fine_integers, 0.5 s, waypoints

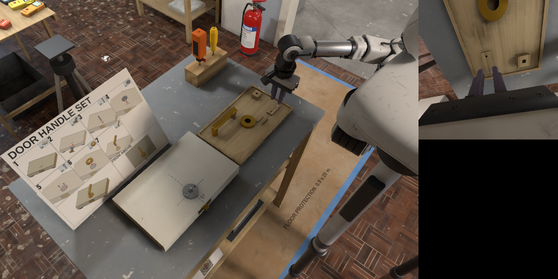R 556 -65 74, 0 1 -100, 99 16 0, 20. Base. Camera 92 652 926, 45 -38 -81, -64 -77 0
55554,-6522,7393,-20387,-23880,-83,1975,0,0,0

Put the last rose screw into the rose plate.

55873,-8391,5852,-20445,-23939,-77,1975,-78,3,1
